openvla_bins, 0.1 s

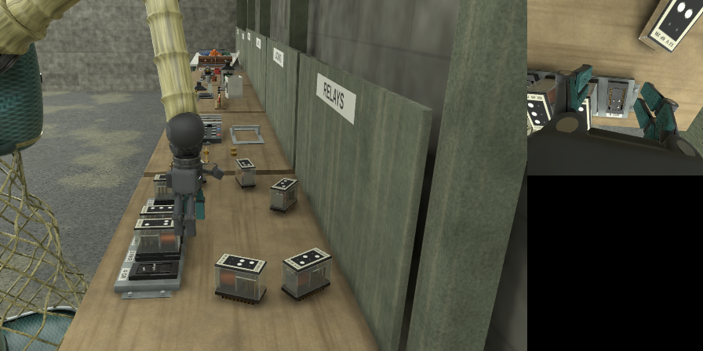R -180 114 1075, -1 94 34, -10 34 -93, 80. Base. Camera 1481, 1 -94 -34

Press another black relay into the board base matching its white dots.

145 132 117 128 137 130 182 128 128 128
